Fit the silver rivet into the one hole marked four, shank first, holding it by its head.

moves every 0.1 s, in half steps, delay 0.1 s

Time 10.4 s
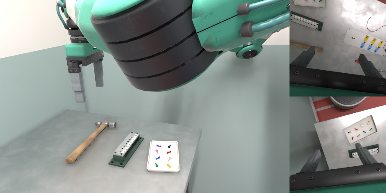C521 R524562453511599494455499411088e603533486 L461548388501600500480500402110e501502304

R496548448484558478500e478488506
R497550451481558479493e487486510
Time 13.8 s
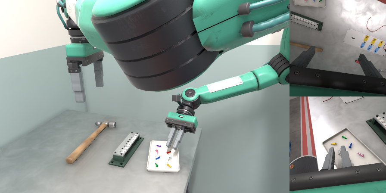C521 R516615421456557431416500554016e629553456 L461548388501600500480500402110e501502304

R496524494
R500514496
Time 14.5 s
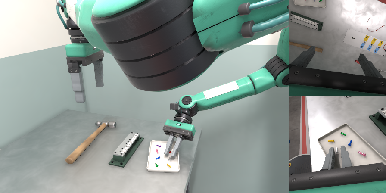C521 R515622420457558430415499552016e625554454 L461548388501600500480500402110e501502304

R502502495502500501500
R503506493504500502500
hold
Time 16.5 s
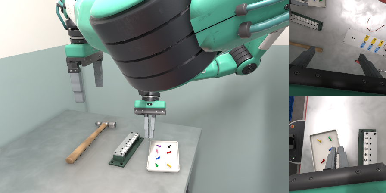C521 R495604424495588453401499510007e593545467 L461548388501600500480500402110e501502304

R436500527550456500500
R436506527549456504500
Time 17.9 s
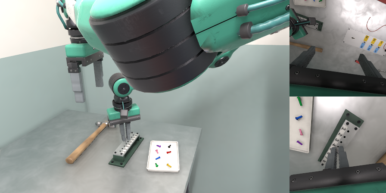C521 R475611433501600506406503466007e562535458 L461548388501600500480500402110e501502304

hold
hold
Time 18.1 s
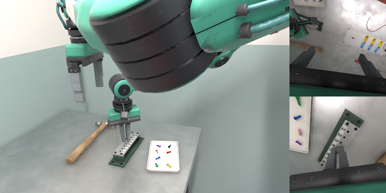C521 R475612433501600508406503466007e562535458 L461548388501600500480500402110e501502304

R503498499
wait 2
R503502497504500502500
R503506497509498504500
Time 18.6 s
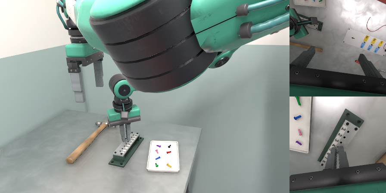C521 R475612433501600508406503466007e562535458 L461548388501600500480500402110e501502304

R503506497512498503500
R503504499512500503500
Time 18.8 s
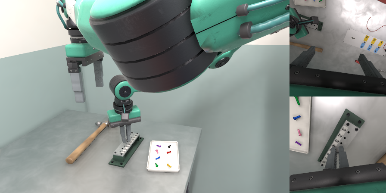C521 R475613433499599510406503466007e562535457 L461548388501600500480500402110e501502304

R502502501509500504500
R502502501509500504500
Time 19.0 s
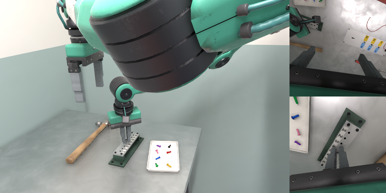C521 R475613433499599515406504466007e562535457 L461548388501600500480500402110e501502304

R502504501514500504500
R503504499517500505500
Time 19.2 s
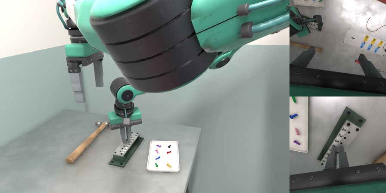C521 R475613433497598518406503466007e562536456 L461548388501600500480500402110e501502304

R503504497525500509500e490500487
R504504495530500511500
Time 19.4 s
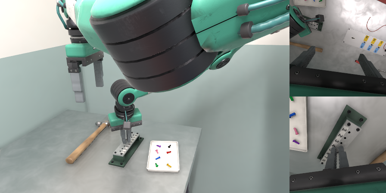C521 R475613434495597524406504466007e562536455 L461548388501600500480500402110e501502304

R504506495532500512500
R504508495530500511500
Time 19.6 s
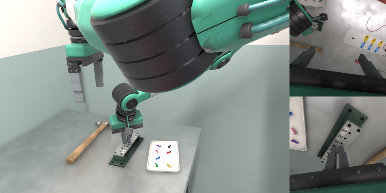C521 R475613434491593535406504467007e561536454 L461548388501600500480500402110e501502304

R504508495523500508500
R503508493514500504500
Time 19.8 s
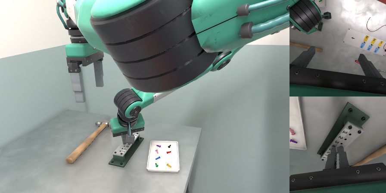C521 R475613433487588546406504467007e561537452 L461548388501600500480500402110e501502304

R502508495505500502500
hold
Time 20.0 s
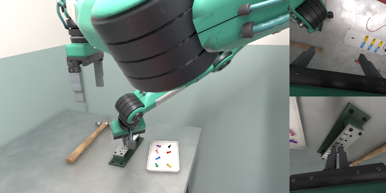C521 R476614433486585551405504468007e560537450 L461548388501600500480500402110e501502304

hold
R501502498492500499500
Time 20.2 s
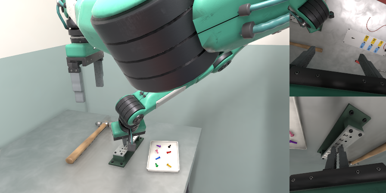C521 R476614433486584553405504468007e560537450 L461548388501600500480500402110e501502304

R501500498488500497500
R501500498489500495500
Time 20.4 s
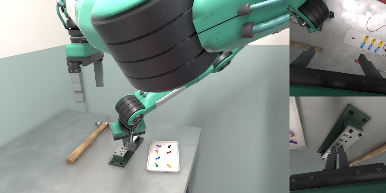C521 R476614433486585551405504468007e560537450 L461548388501600500480500402110e501502304

R501502498493500497500
hold
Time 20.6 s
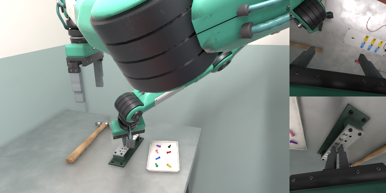C521 R475614433488587548405504468007e560537451 L461548388501600500480500402110e501502304

hold
R502502496486500498500
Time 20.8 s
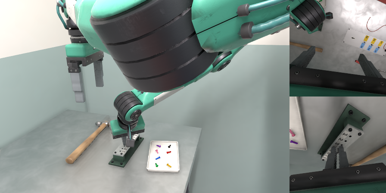C521 R475614433488588547405504468007e560537451 L461548388501600500480500402110e501502304

R500502496473500492500
R501502498466500492500
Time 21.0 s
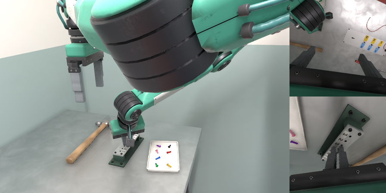C521 R475614433489589544405504468007e561537451 L461548388501600500480500402110e501502304

R501502498466500492500
R502500496466500492500e500492515
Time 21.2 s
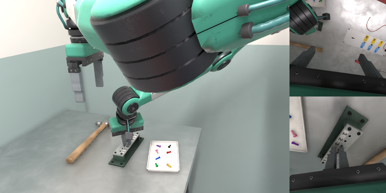C521 R475614432492594534405504468007e561537453 L461548388501600500480500402110e501502304

R501502498466500492500
R499502497466502492500
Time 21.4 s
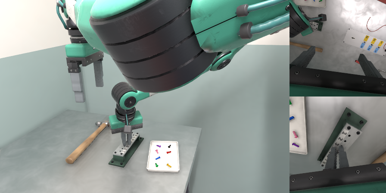C521 R475615432495597522405503467007e562536455 L461548388501600500480500402110e501502304

R499502497470502494500
R499502497481500498500
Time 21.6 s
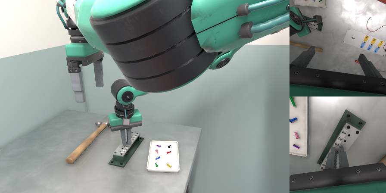C521 R476615432498599510405502468007e562536457 L461548388501600500480500402110e501502304

hold
R498502499497500501500
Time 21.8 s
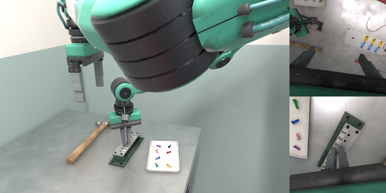C521 R476615432500600502405501468007e563536457 L461548388501600500480500402110e501502304

hold
hold
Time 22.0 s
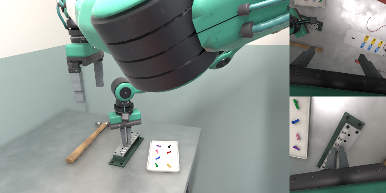C521 R476616432500600501405500468007e563536457 L461548388501600500480500402110e501502304

R501500498
R501502498500498500510
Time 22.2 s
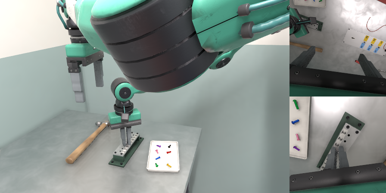C521 R476616432500600501405500468007e563536457 L461548388501600500480500402110e501502304

R503502499500498500508
R501498498500500500500
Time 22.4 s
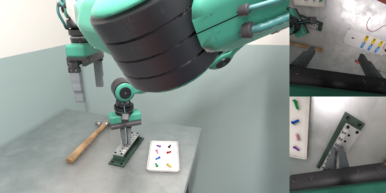C521 R476616432500600501405500468008e563536457 L461548388501600500480500402110e501502304

hold
hold
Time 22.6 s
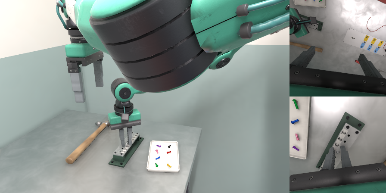C521 R475616432500600500405500467015e563536457 L461548388501600500480500402110e501502304

R503492499
R501484498
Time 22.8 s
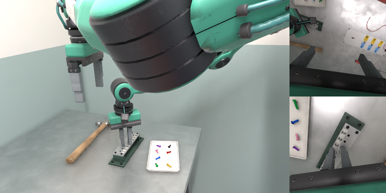C521 R475616432500600500405501468015e563536457 L461548388501600500480500402110e501502304

R492484499
R480492500
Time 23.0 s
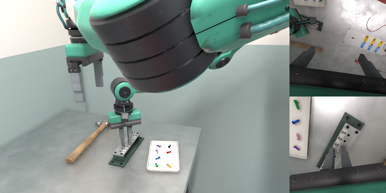C521 R475615432500600500405500468015e563536457 L461548388501600500480500402110e501502304

R485506500
R493512497
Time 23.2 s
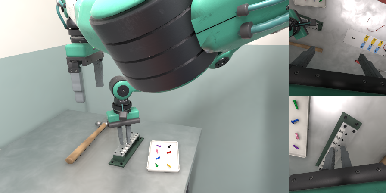C521 R474614432500600501405501468015e561535456 L461548388501600500480500402110e501502304

R501510498
hold
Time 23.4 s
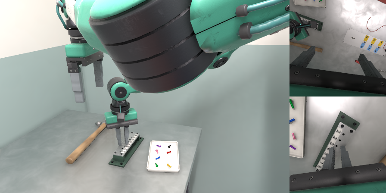C521 R472615432501600500405501468016e560535455 L461548388501600500480500402110e501502304

hold
hold
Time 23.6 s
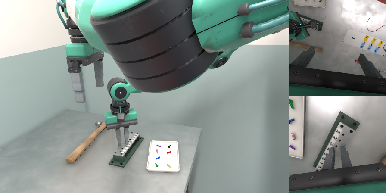C521 R472615432500600501405501468015e560535455 L461548388501600500480500402110e501502304

R503488503499500502514
R502470505499500502540
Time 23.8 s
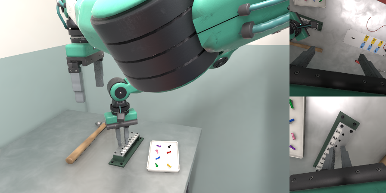C521 R472615432501600501405501468016e560535455 L461548388501600500480500402110e501502304

R500442511502500501540
R497418512500498500540e495476533
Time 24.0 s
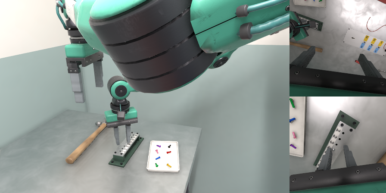C521 R472613433500600500405500468040e561534456 L461548388501600500480500402110e501502304

R497406516500498500540
R497408516500500500531
